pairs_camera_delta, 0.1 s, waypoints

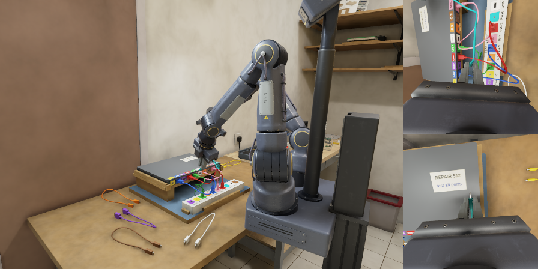R 8 100 1399, -21 90 37, 69 -13 71, 9. L 2 130 1101, -14 74 66, 58 60 -55, 9. Base. Camera 543, 2 -98 -21

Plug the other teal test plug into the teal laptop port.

R: position x=-1 y=+0 z=-1 rotation rx=+0.0 ry=+0.1 rz=+0.0 grip=-9 | L: position x=+47 y=+5 z=+29 rotation rx=+5.4 ry=-18.8 rz=-16.3 grip=-9 | base forward=+0 left=+0 turn_left=+0.0
